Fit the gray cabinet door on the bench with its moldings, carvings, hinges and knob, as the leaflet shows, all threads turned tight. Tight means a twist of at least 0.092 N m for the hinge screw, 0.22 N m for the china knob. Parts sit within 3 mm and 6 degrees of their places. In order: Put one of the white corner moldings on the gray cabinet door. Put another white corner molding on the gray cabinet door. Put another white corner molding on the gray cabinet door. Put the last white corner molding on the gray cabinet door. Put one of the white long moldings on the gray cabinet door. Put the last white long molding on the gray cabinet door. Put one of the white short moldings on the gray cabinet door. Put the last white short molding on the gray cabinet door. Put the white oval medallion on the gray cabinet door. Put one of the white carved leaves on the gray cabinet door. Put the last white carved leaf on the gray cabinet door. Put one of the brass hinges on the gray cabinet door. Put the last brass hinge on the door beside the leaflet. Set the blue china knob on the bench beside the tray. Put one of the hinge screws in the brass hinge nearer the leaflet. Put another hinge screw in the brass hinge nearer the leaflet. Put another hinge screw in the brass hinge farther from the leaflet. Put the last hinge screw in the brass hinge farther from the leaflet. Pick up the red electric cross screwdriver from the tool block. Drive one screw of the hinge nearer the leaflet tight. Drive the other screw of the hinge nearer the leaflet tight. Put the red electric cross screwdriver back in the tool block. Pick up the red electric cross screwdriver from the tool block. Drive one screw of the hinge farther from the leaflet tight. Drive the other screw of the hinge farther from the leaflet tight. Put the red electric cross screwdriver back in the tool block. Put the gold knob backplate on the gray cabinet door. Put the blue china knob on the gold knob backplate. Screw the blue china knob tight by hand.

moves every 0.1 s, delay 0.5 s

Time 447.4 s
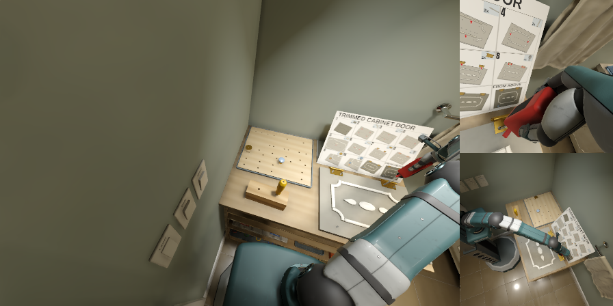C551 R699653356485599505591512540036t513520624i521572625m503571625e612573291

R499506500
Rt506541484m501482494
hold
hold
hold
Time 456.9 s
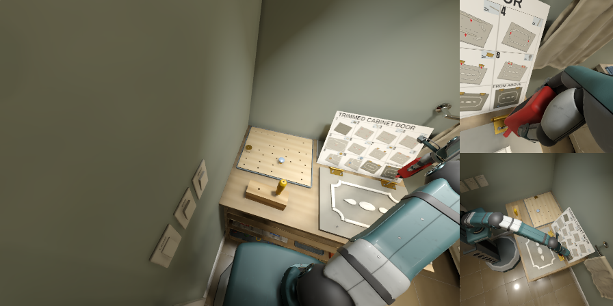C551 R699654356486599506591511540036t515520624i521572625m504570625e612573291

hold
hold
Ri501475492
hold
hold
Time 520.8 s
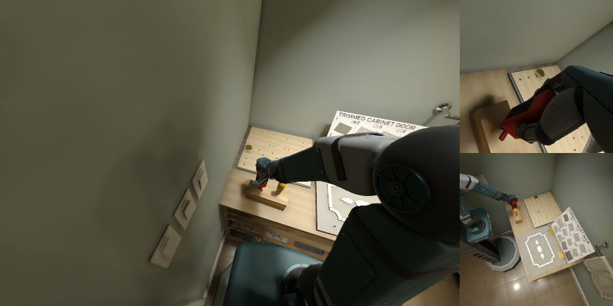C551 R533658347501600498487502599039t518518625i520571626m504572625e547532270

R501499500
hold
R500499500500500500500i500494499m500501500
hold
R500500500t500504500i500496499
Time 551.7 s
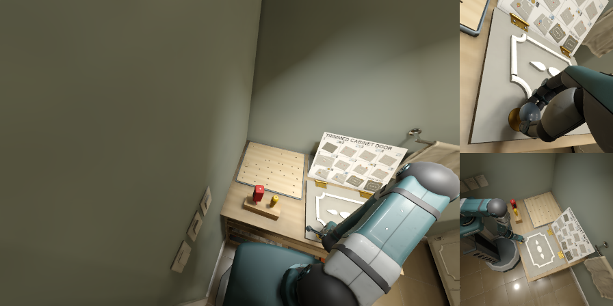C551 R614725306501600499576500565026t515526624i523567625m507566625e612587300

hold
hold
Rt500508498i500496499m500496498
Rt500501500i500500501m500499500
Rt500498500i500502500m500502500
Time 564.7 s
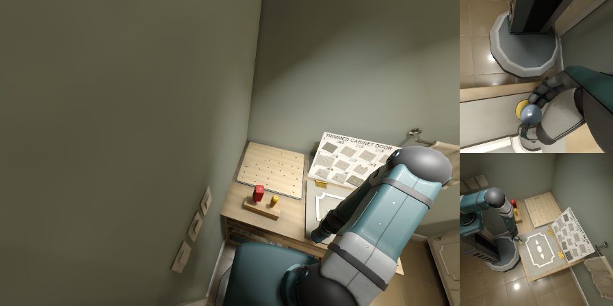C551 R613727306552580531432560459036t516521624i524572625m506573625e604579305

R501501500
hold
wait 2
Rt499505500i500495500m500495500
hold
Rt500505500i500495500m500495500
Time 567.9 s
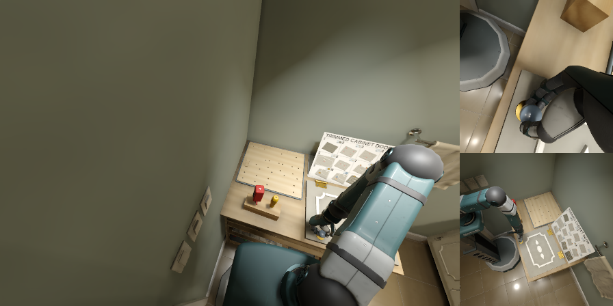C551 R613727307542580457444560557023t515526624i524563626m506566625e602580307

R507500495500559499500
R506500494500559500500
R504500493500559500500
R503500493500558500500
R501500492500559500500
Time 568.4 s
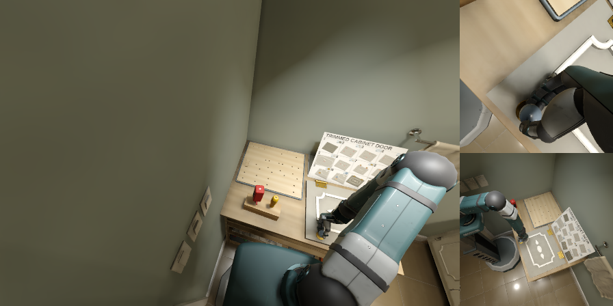C551 R614727307477580444529561574023t515526624i524563625m506565626e608581302

R500500492500559500500
R498500492500558500500
R497500493500558500500
R495500494500558500500
R494500495500558500500
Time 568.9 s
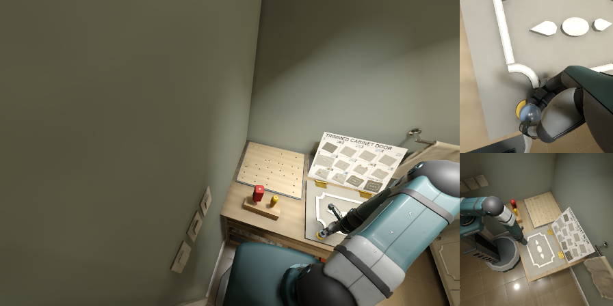C551 R615727307441580486577560519022t515526624i524563625m506564625e612581296

R494500496500558500500
R493500498500558501500
R493499500500558501500
R493499501500558501500t500516496
R493500502500558500500
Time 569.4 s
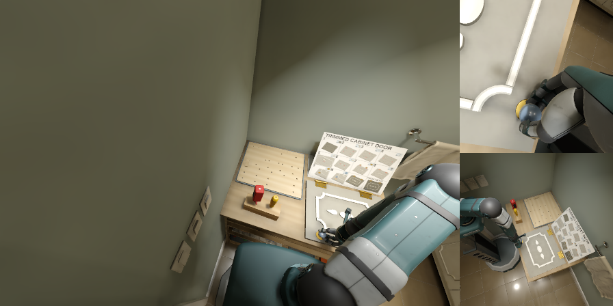C551 R615727306459580544555560442022t515526624i524563625m506564625e613580294

R495500503500546500500
R498499502500524500500
hold
Rt500513496i499493497m500491496
Rt500511497i499494498m501493497
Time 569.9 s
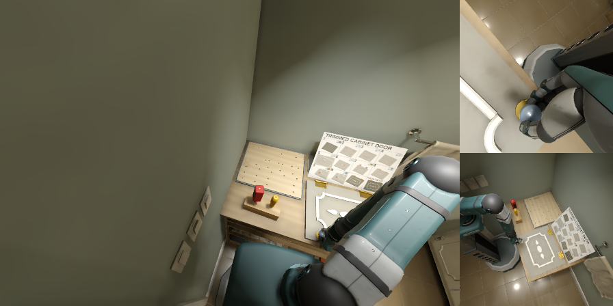C551 R613727305517580558477560423022t515526624i524563626m506564625e609579298

Rt500505499i499497499m500496498
R500500500t500500501i500499500m500499500
Rt500498500i500502500m500502500
Rt500496500i500504500m500504500
Rt500494500i500509500m500508500
Ri499508500
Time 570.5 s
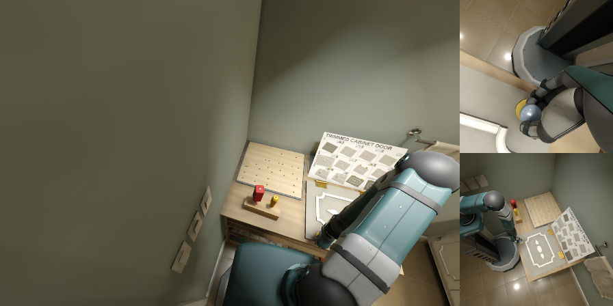C551 R613727305534580550455560434023t515526624i524564626m506565625e607579302

R500500500t500499500i499504500
Rm501501500
R501500500500487500500
R504500498500465500500
R506500498500449500500
R507500499500443500500t500501500
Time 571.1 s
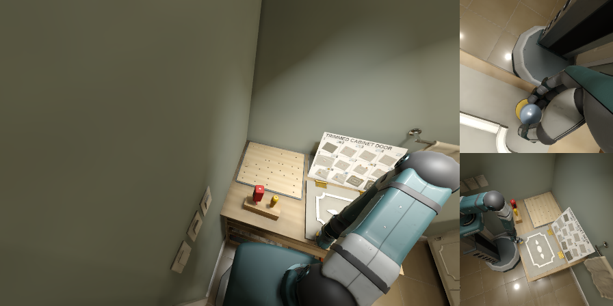C551 R613727305534580550455560434037t515520625i524572626m506572625e607579302

R507500501500442500500
R506500502500442500500
R505500503500441500500
R505500504500442500500
R504500505500442500500
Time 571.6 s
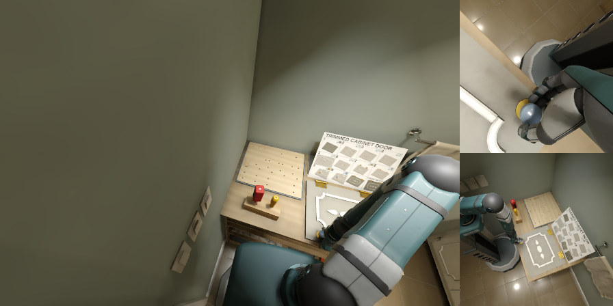C551 R614727305504580560494560420037t515521624i524572626m507573626e611579297

R503500506500442500500
R501500507500442500500
R500500507500442500500
R498500506500442500500
R497499505500442500500
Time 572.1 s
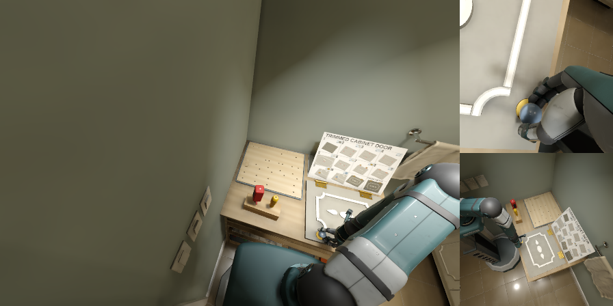C551 R615727306450580533566560455036t515521624i524572626m507573626e613580294

R496499505500442500500
R495500504500442500500
R494500503500443500500
R494501503500442500500
R494500501500442500500
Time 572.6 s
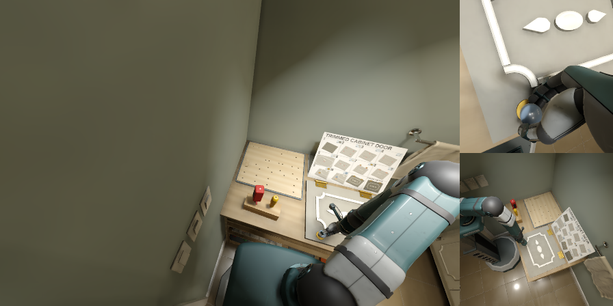C551 R615727307443580479575560528036t515521624i524572626m507573626e612581297

R493500499500442500500
R494500497500442500500
R494500496500442500500
R495499496500442500500
R496499495500443500500
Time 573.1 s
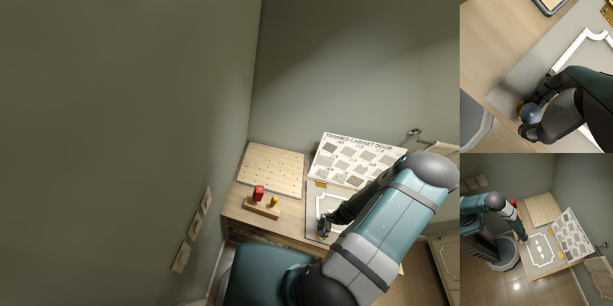C551 R614727307490580441513560579036t515521624i524572626m507572625e606581303

R498500494500442500500
R499500493500442500500
R500500493500442500500
R502500494500442500500
R502500495500455500500
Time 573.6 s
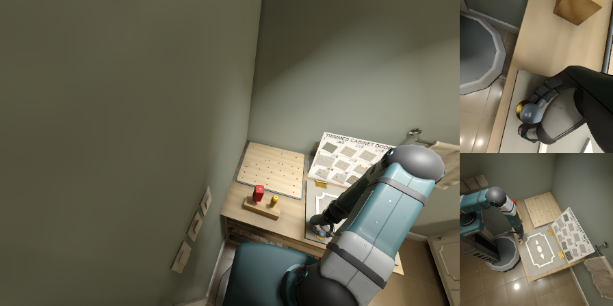C551 R613727307547580462438560551036t515521624i524572626m507572625e602580307

R501500498500477500500
hold
hold
hold
hold
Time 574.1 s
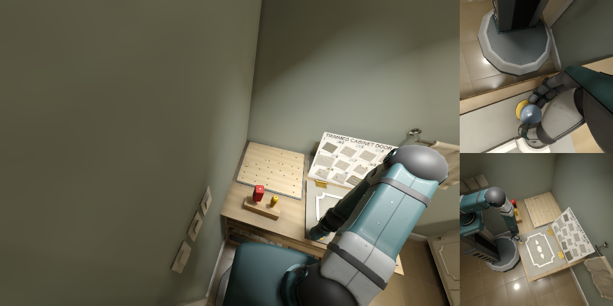C551 R613727306557580521425560472036t515521624i524572626m507572625e603579305

R500501500
hold
hold
hold
Rt500505500i500494500m500495500
hold
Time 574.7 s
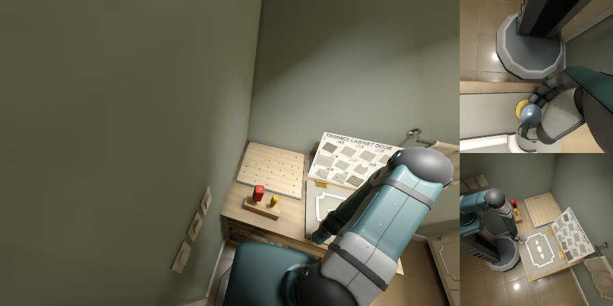C551 R613727306551580532433560458036t515521624i524572626m507572625e604579305

Rt500505500i500494500m500495500
Rt500499500i500494500m500495500
R499500499i500494500m500495500
Ri500494500m500494500
Rt501507499i500498499m500499499
Rt501515497i499496498m500497498
Rt502521495i499493497m499494497
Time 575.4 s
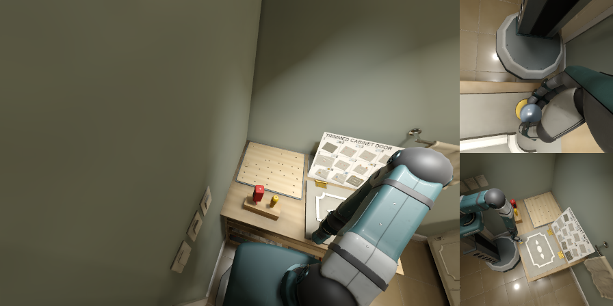C551 R613727306551580532433560458028t515524625i524567626m507568625e604580305

Rt502520494i499492497m499492496
R500500500t502520495i499490497m499490496
hold
hold
hold
R499500502500523501500
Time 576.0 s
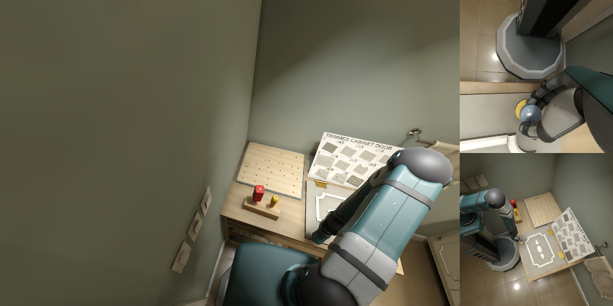C551 R613727306551580532433561458023t515526624i525563625m506564625e604580305

R498500505500546501500
R499500507500557500500
R500500507500558500500
R502500506500558500500
R503500506500558500500
R504500505500558500500
R505500504500558500500
R506500503500559500500
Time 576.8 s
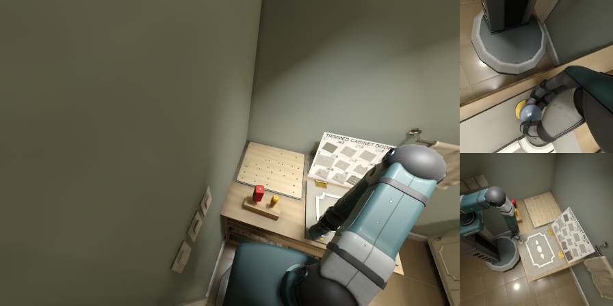C551 R613727306560580502420560497022t514526624i525563626m506565625e602580307

R507500501500558500500
R507500500500558500500
R506500498500558500500
R506500497500558500500
R505500495500557500500
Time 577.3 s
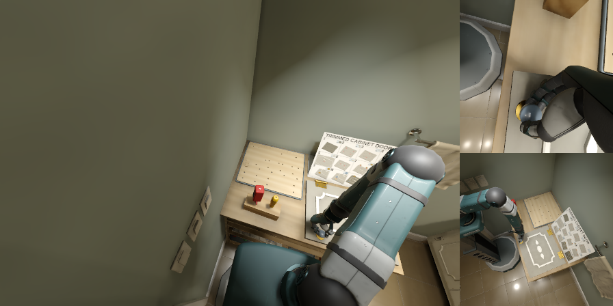C551 R613727307532580449457560568022t514526624i525563626m506565625e603581306

R504500494500558499500
R503500493500558499500
R502500493500558500500
R500500493500558500500t503519495i497489497
R499500493500558500500
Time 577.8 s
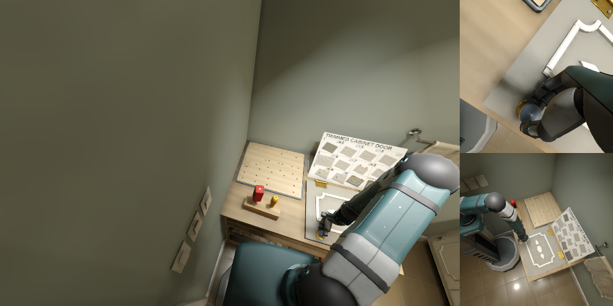C551 R614727307471579447538561570022t514526624i525563626m506565625e608581301

R498500493500558500500
R496500493500557500500
R495500494500557500500
R494500495500558500500
R493500497500558500500
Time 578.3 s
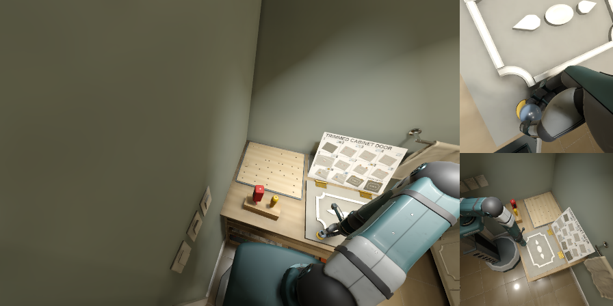C551 R615727306440580498580560502022t515527624i525563626m506565625e613580295

R493500498500558501500
R493500500500558501500
R493500501500558501500
R494499502500554500500i498489496m501492497
R496499502500535500500
